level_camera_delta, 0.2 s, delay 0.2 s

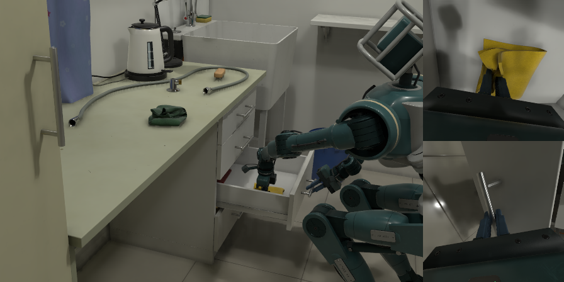R 454 980 1909, -70 67 26, -63 -75 22, 12. L 255 998 1879, 5 98 19, 33 -19 92, 9. Base. Camera 1299, 1 37 93, 100 -3 0

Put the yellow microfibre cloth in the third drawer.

R501502500500500500489 L500502498499500500510 B500500500
